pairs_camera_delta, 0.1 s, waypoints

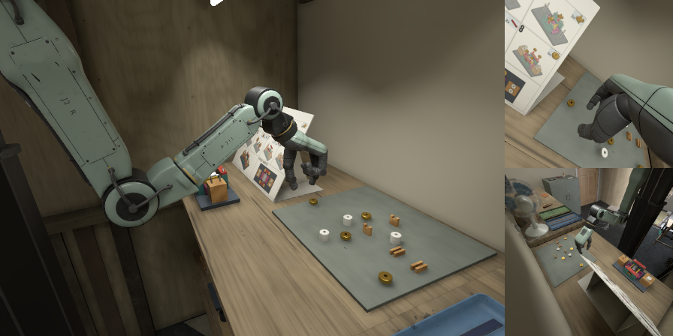R 140 38 790, 5 93 38, 91 -20 37, 23, tips 20 27 148, 20 85 150, 8 52 90, -13 48 80. Base. Camera 1277, -7 -93 -37

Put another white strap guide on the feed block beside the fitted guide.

position x=+70 y=+23 z=-48 rotation rx=-0.1 ry=+2.9 rz=+0.6 grip=+1 thumb thumb_x=+0 thumb_y=-1 thumb_z=+0 index index_x=+0 index_y=-1 index_z=+0 middle middle_x=+0 middle_y=+0 middle_z=+0 ring ring_x=+0 ring_y=+0 ring_z=+0 | base forward=+0 left=+0 turn_left=+0.0
